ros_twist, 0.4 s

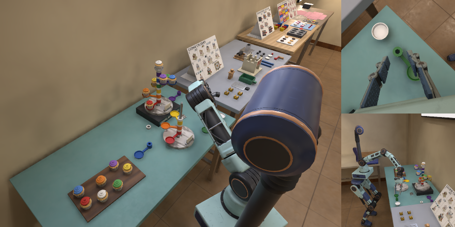R 592 -319 91, -7 -43 -90, -99 15 1, 48. Base. Camera -187 472 996, 65 -40 -64, -49 -87 4

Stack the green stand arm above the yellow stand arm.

twist: {linear: {x: 0.003, y: -0.032, z: -0.062}, angular: {x: 0.00, y: 0.01, z: -0.15}}
gripper: {position: 0.048}
cmd_vel: {linear: {x: 0.000, y: 0.000}, angular: {z: 0.000}}
